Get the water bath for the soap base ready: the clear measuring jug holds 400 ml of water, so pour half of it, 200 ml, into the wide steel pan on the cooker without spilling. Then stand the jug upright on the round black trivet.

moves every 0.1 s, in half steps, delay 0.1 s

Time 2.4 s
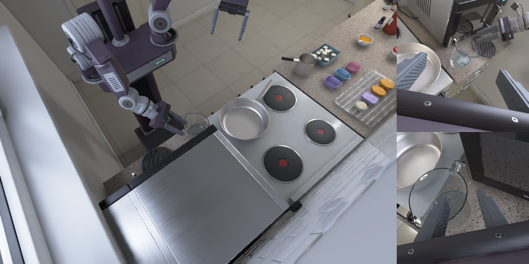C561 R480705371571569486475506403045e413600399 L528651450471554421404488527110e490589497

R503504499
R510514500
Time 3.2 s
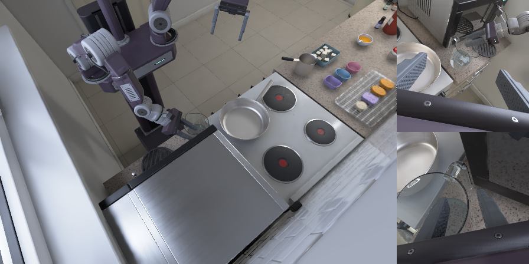C561 R493719368571570487476506403045e424614396 L529651450471554421404488527110e490589497

R514514497
hold
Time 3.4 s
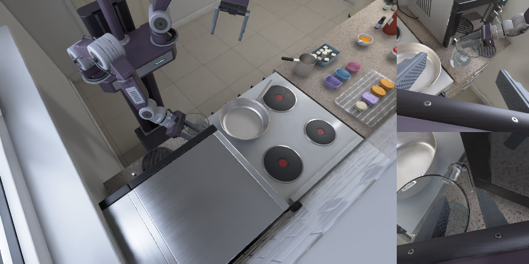C561 R495721368571570487476506403045e426616395 L529651450471554421404488527110e490589497

hold
hold
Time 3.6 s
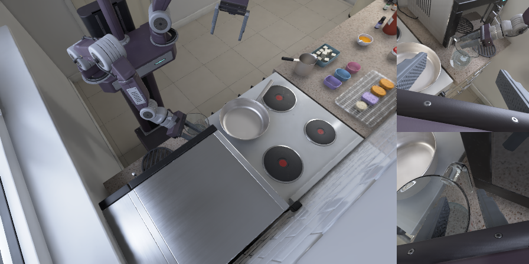C561 R495721368571569486475506403045e426616395 L528651450471554421404488527110e490589497

hold
hold
hold
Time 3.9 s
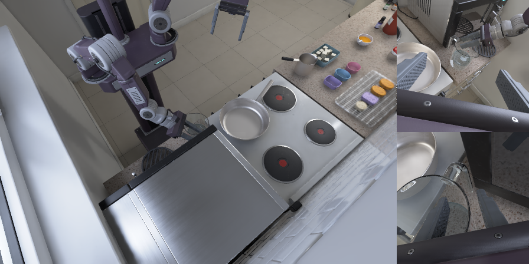C561 R495721368571569486475506403045e426616395 L529651450471554421404488527110e490589497

R496496499
R494496501
hold
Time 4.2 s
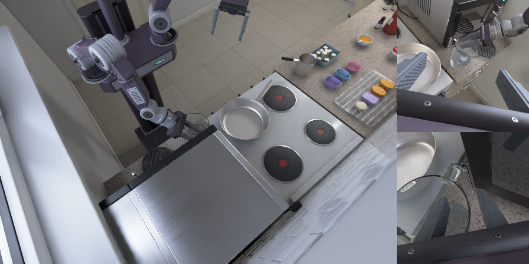C561 R495721368571569486475506403045e426616395 L529651450471554421404488527110e490589497

hold
R497498501500500500460
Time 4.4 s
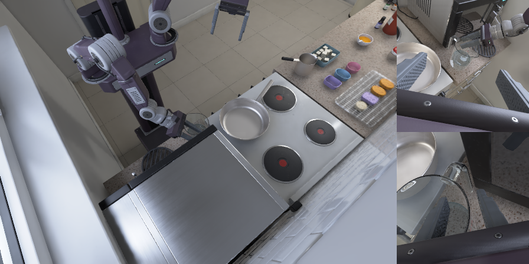C561 R495721368571569486475506403045e426616395 L528651450471554421404488527110e490589497

R497498501500500500460
R497498501500500500460
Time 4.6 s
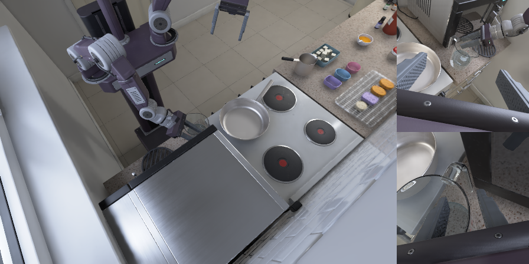C561 R495721368571569486475506403034e426616395 L529651450471554421404488527110e490589497

R496498499500500500482
hold
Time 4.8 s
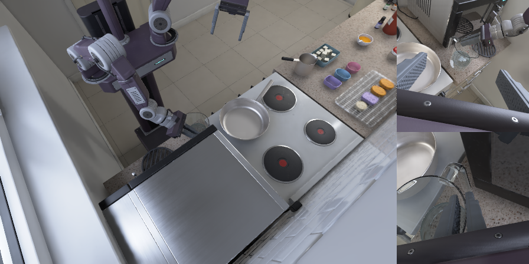C561 R495721368571570486475506403011e426616395 L528651450471554421404488527110e490589497

R497494501
R497486501498498499500
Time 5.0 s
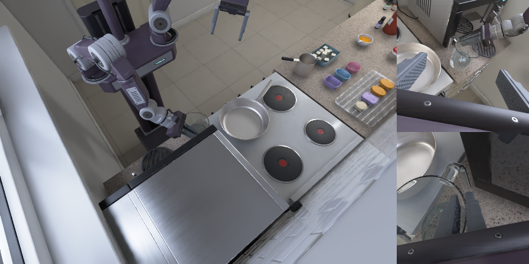C561 R495721368571570487475506403011e426616395 L529651450471554421404488527110e490589497

R501484503498492499500
R503486507501486498500
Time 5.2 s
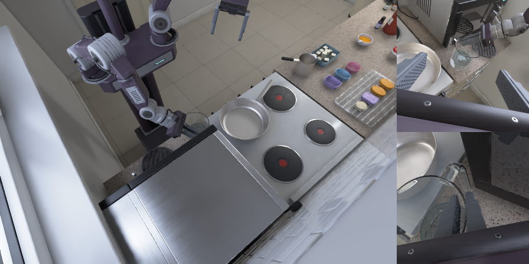C561 R495720368571570488478505403011e425615396 L529651450471554421404488527110e490589497

R501492513501480498500
R498494518501474498500
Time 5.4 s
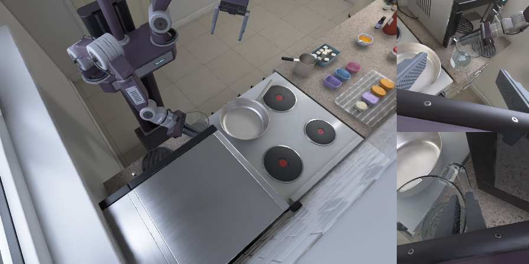C561 R496719369571570493485505401011e425616395 L529651450471554421404488527110e490589497

R499494519501470498500
R501492520501468498500
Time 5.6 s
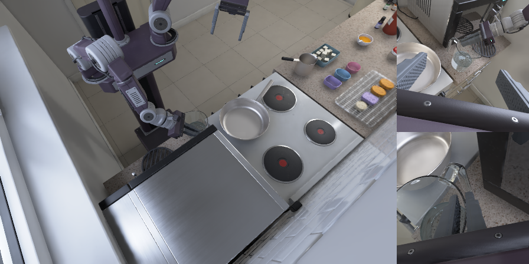C561 R496719371572570499494505400011e424616394 L529651450471554421404488527110e490589497

R503494517501468498500
R507496512501470498500
